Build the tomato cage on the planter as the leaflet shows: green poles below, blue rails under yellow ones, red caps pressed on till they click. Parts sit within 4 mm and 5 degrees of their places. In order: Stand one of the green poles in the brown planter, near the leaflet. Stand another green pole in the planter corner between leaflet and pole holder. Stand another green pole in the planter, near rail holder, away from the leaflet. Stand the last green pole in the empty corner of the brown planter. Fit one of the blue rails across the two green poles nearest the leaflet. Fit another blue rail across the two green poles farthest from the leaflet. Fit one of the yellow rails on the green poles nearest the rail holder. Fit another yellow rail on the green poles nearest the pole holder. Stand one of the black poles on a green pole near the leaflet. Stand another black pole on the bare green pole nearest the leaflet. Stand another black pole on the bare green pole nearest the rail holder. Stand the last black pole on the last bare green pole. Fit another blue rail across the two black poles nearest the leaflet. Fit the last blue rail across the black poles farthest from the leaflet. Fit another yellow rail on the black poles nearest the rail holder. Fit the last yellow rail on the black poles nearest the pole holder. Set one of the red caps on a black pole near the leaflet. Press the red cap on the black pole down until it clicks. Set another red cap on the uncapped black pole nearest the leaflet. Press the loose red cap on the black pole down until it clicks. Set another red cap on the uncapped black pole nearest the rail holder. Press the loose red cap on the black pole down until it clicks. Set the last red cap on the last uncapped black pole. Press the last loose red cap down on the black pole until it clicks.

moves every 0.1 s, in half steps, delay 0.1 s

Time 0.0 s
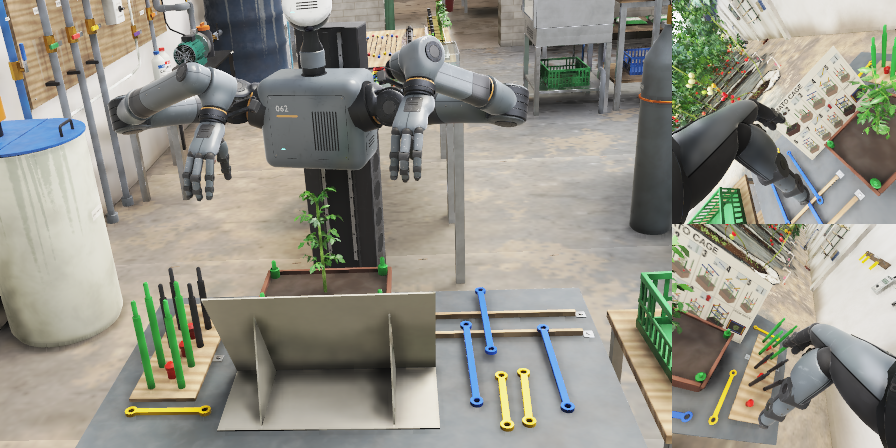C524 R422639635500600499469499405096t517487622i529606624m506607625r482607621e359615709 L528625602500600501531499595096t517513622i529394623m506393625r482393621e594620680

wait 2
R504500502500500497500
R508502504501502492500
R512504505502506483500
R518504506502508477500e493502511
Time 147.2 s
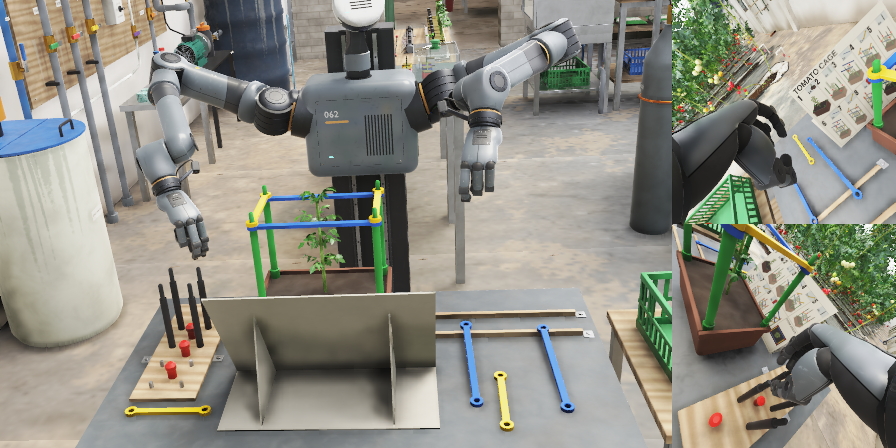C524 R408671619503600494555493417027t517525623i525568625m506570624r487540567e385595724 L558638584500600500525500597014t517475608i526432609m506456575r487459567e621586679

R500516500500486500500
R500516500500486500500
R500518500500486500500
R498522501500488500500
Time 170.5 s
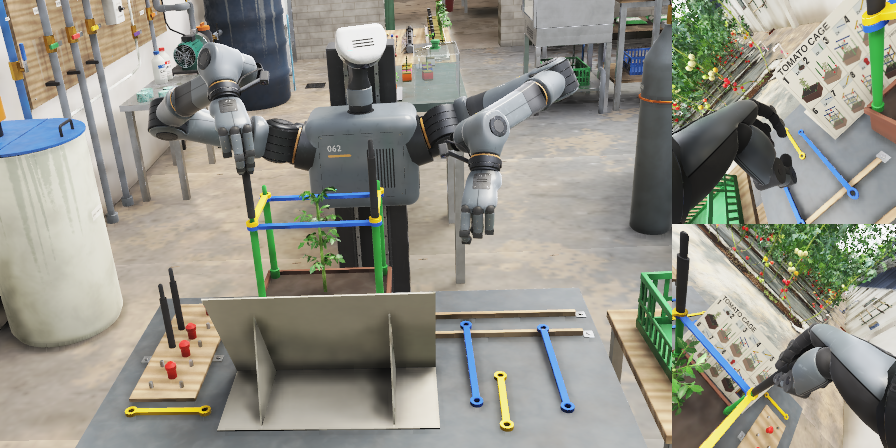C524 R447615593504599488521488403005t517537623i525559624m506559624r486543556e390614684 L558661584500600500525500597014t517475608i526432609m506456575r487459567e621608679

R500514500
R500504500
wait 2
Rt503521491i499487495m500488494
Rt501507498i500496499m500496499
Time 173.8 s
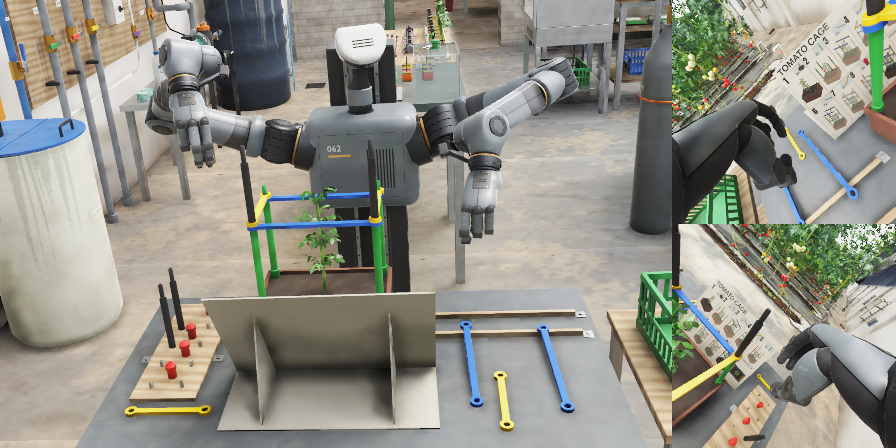C524 R424614604503599490521489403030t517524623i526570625m506570624r487540566e384615704 L558661584500600500525500597014t517475608i526432609m506456575r487459567e621608679

R442586530
R448586528
R451590525
R452590524501500502500e509504552
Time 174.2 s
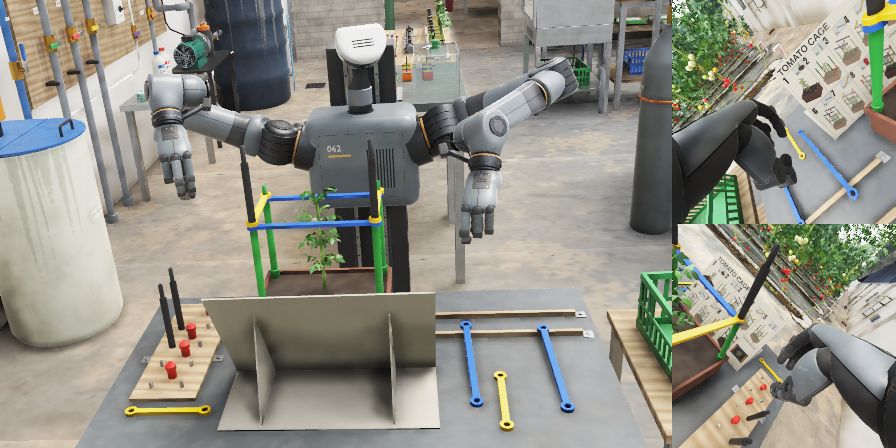C524 R411633611502600490521490403030t517524623i526570625m506570624r487540566e385616722 L558661584500600500525500597014t517475608i526432609m506456575r487459567e621608679

R454592523503500500500
R455592521
R457594523501502502500
R459596523501502502500
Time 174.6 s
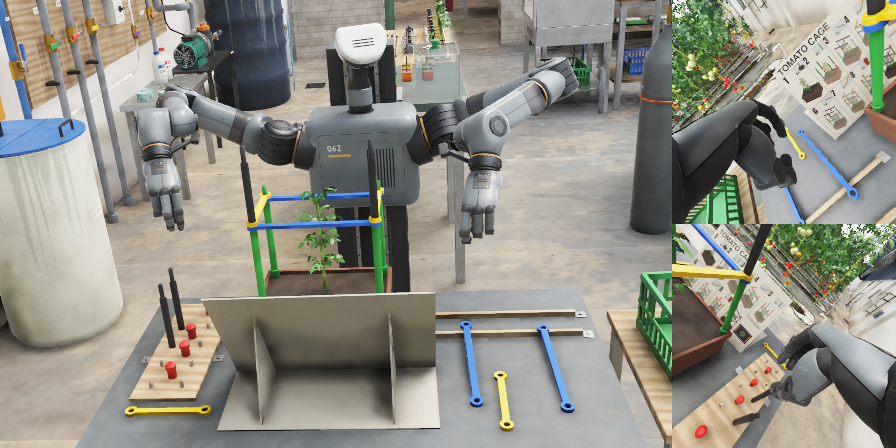C524 R401653616502600492521491403030t517524623i526570625m506570624r487540566e387617732 L558661584500600500525500597014t517475608i526432609m506456575r487459567e621608679

R466596518501500502500
R472596513501500502500
R484590508
R495578504
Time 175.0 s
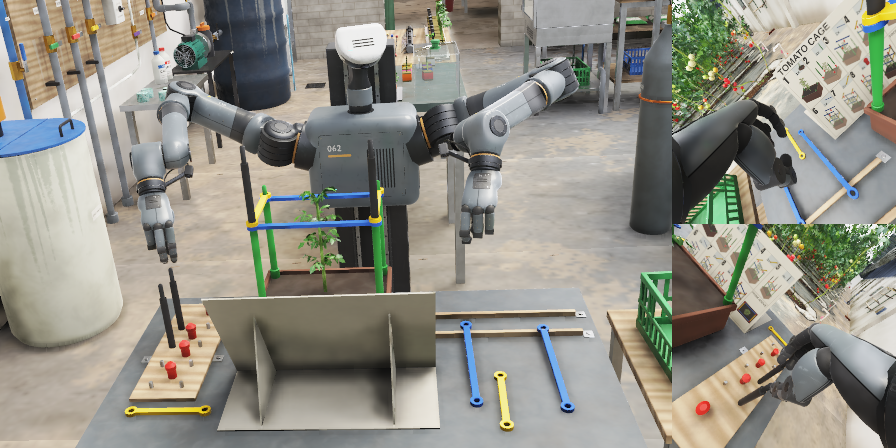C524 R393675620501600493521493402030t517524623i526570625m506570624r487540566e389616735 L558661584500600500525500597014t517475608i526432609m506456575r487459567e621608679

R501562502
R501546502
R500524500
hold
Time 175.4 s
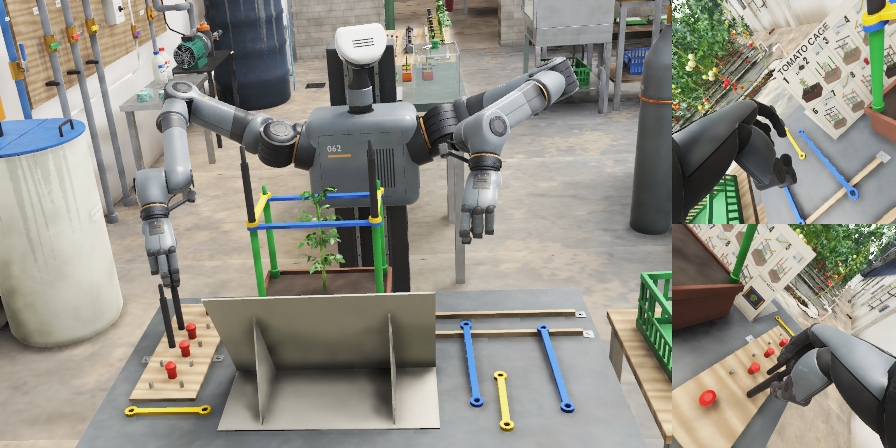C524 R392689620501600493521493402030t517524623i526570625m506570624r487540566e388616732 L558661584500600500525500597014t517475608i526432609m506456575r487459567e621608679

hold
hold
hold
R500520500t500502500i500497500m500498500
R500536500t500504500i499495500m500496500
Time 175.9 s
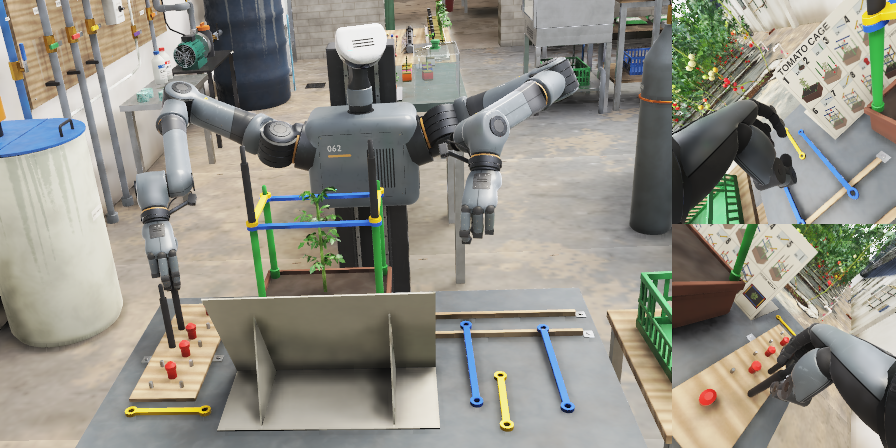C524 R392690620501600493521493403029t517524623i526570625m506570624r487540566e388616732 L558661584500600500525500597014t517475608i526432609m506456575r487459567e621608679

R500526500t500504500i499495500m500496500
R500508500t500504500i499494500m500496500
Rt500503500i499494500m500496500
Rt500503500i499494500m500496500
